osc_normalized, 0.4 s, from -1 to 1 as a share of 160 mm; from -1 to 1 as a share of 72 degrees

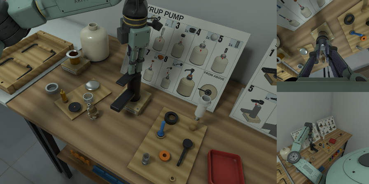R 775 -126 184, 0 0 -100, -41 -91 0, 16. Camera 384 -428 589, 56 39 -73, 62 -78 5

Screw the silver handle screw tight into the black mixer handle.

[-0.005, -0.010, 0.005, 0.000, 0.000, 0.205, 0.74]
